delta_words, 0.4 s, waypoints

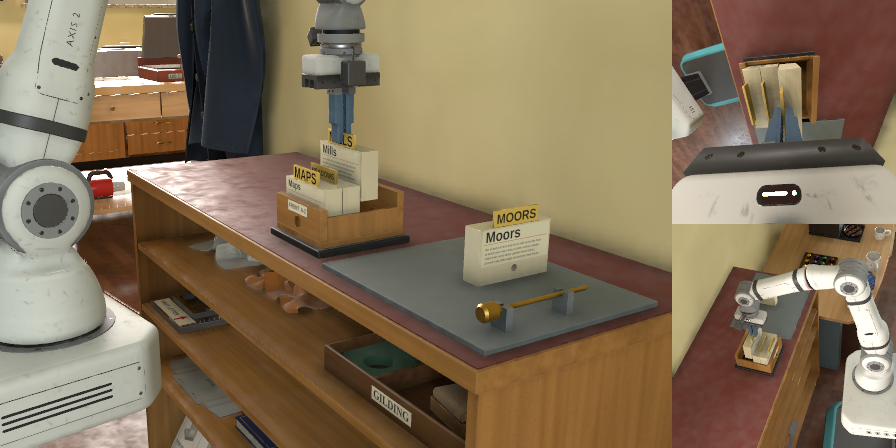R 9 189 1200, 1 100 0, 85 -1 52, 3. Base. Camera 354, 0 27 96, 100 0 0

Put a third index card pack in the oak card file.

R left 2 down 33 near 1 tipaway 0 close 3
